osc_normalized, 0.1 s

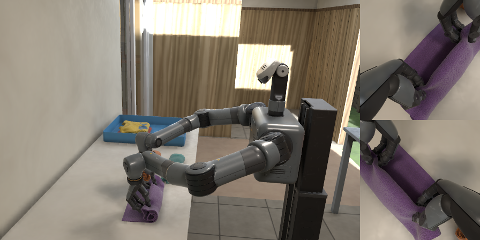R 572 -58 851, -62 -2 -79, 75 31 -59, 9, tips 18 33 124, 25 59 125, 6 59 124, -13 53 121. L 561 113 849, -62 -3 -78, -76 23 60, 1, tips 17 -40 122, 25 -59 124, 6 -57 124, -13 -53 121. Base. Camera 312 1264 1605, 10 -95 -30, -99 -11 3

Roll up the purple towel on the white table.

[0.019, 0.001, -0.013, 0.001, 0.044, 0.000, 1.00, 0.000, 0.000, 0.000, 0.000, 0.000, 0.000, 0.000, -0.006, 0.000, 0.000, 0.000, 0.000, 0.020, -0.001, -0.012, -0.004, 0.046, 0.002, 1.00, 0.000, 0.000, 0.000, 0.000, 0.000, 0.000, 0.000, 0.000, 0.000, 0.000, 0.000, 0.000, 0.000, 0.000, 0.000]
